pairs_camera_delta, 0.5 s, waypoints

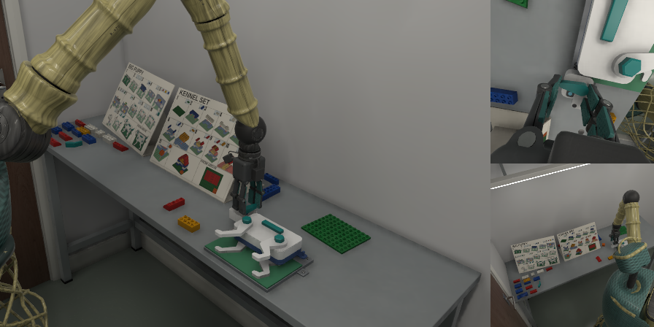R 6 116 1392, -4 90 42, -76 25 -60, 48. Base. Camera 781, 3 -90 -43

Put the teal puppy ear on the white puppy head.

position x=-2 y=+1 z=-2 rotation rx=+0.3 ry=-0.2 rz=-0.2 grip=-8 | base forward=+0 left=+0 turn_left=+0.0
